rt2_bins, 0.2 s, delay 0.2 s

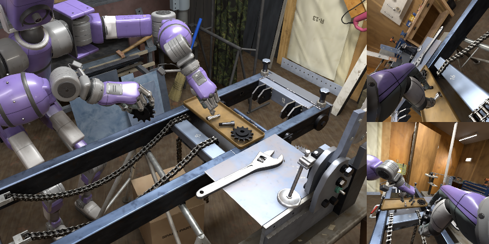R 570 37 977, 0 51 -86, 74 58 34, 35, tips 15 13 124, 14 80 125, 7 45 63, -10 43 56. L 626 283 858, 11 32 -94, -95 32 0, 15, tips 15 -26 125, 15 -68 126, 6 -43 74, -10 -40 66. Base. Camera 1203 -507 1555, -52 60 -61, 76 65 -1

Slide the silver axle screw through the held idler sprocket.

0 128 128 128 128 128 128 202 128 128 128 128 128 128 128 128 128 128 128 128 128 128 123 128 128 128 215 128 128 128 128 128 128 128 128 128 128 128 128 128 128 128
